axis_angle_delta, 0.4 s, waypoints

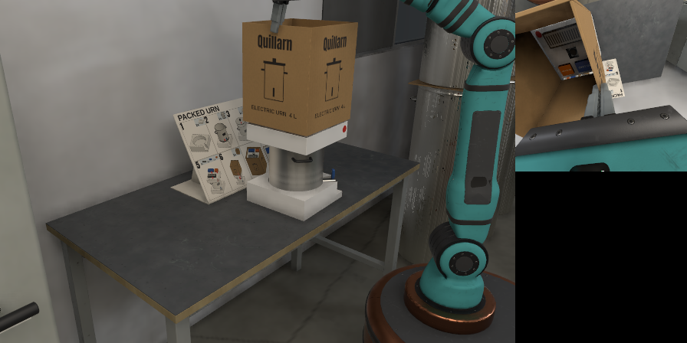R 551 242 538, 21 -1 -98, 7 100 0, 2. Base. Camera -159 1285 646, 55 -74 -38, -80 -59 0

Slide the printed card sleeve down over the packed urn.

position: -0.2 0.0 -16.2; rotation: -0.40 0.49 0.77 0.8; gripper: 0.0
base: 0.0 0.0 0.0
